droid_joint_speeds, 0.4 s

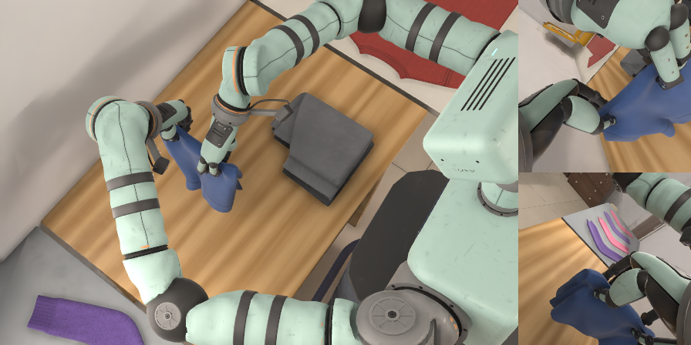R joints 86 26 -55 91 107 -81 15, 468 105 185, 1 0 -100, 7 100 0, 2, tips 13 33 103, 17 47 105, 0 47 104. L joints 77 43 -43 77 131 -100 -18, 566 95 186, 0 0 -100, 6 100 0, 2, tips 13 -33 103, 18 -47 105, 4 -49 105. Torso joints 201. Base. Camera 187 426 1177, 20 -32 -92, -84 -54 1

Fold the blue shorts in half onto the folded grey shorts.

[-0.06, 0.21, -0.02, 0.45, -0.03, 0.01, 0.26, 1.00, 0.000, 0.000, 0.000, 0.000, 0.000, 0.000, 0.000, 0.000, 0.000, -0.06, 0.06, -0.03, 0.41, -0.10, 0.14, 0.25, 1.00, 0.000, 0.000, 0.000, 0.000, 0.000, 0.000, 0.000, 0.000, 0.000, 0.000, 0.000, 0.000, 0.000]
